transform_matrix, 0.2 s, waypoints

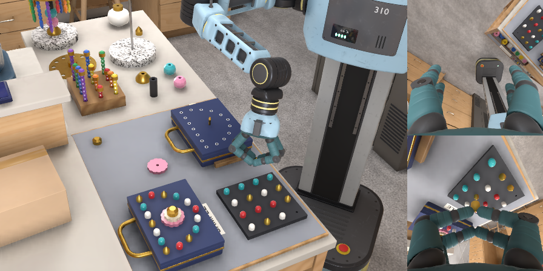R 555 -117 106, 35 5 -94, -11 99 1, 4, tips 19 -9 108, 19 11 109, -19 6 107, -19 -6 108. L 474 234 343, 0 0 -100, 0 -100 0, 112, tips 19 66 131, 19 -66 131, -19 -66 131, -19 66 131. Base. Camera 1408 128 920, -71 -31 -64, -42 90 3
right matrix: -0.932 -0.112 0.346 0.555 -0.102 0.994 0.047 -0.117 -0.349 0.009 -0.937 0.106; gripper: 0.004; thumb: 0.019 -0.009 0.108; index: 0.019 0.011 0.109; middle: -0.019 0.006 0.107; ring: -0.019 -0.006 0.108
left matrix: 1.000 0.000 -0.003 0.474 0.000 -1.000 -0.001 0.234 -0.003 0.001 -1.000 0.343; gripper: 0.112; thumb: 0.019 0.066 0.131; index: 0.019 -0.066 0.131; middle: -0.019 -0.066 0.131; ring: -0.019 0.066 0.131
base: 0.000 0.000 0.000

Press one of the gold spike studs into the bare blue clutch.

right matrix: -0.935 -0.101 0.341 0.522 -0.095 0.995 0.033 -0.229 -0.342 -0.002 -0.940 0.102; gripper: 0.001; thumb: 0.019 -0.005 0.106; index: 0.019 0.005 0.105; middle: -0.019 0.002 0.105; ring: -0.019 -0.001 0.105
left matrix: 1.000 0.000 -0.002 0.475 0.000 -1.000 0.000 0.234 -0.002 0.000 -1.000 0.343
base: 0.000 0.000 0.001
